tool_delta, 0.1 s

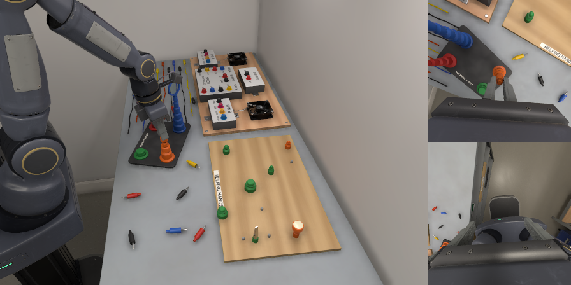R -434 347 240, 0 100 0, -90 0 -44, 110. L -167 564 716, 12 99 6, 48 0 -88, 15. Base. Camera 671, -2 64 76, 100 3 0

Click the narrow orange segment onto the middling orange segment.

R500500500 L499499508500500500485 B500500500
